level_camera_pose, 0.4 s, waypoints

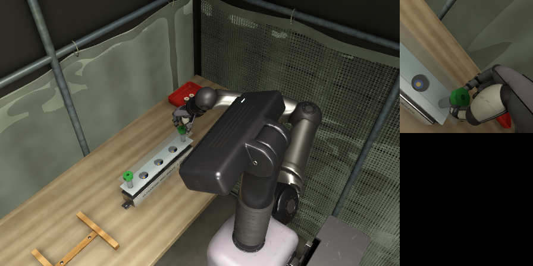R -67 849 870, 1 100 -1, -77 1 63, 14, tips 12 21 104, 13 59 105, 5 37 58, -8 34 52. Base. Camera 977, -1 71 71, 100 1 0
R483712467501600499423501563014t500500500i500500500m500500500r500500500 B500500500

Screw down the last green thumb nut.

R483712468500600500512500599000t502513497i502482495m500500497r500500498
